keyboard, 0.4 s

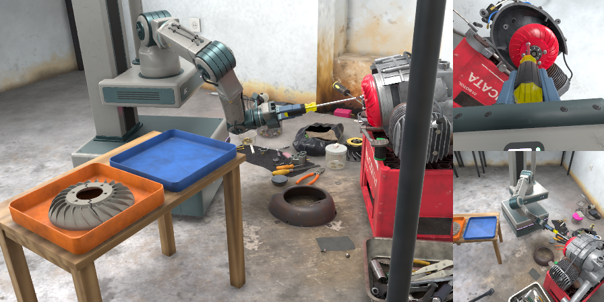R 216 583 1583, 98 -18 -12, -22 -77 -59, 31. Base. Camera 952, -2 42 91, 100 6 0

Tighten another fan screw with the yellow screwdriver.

> f1 w2 i21 q4 l3 x10
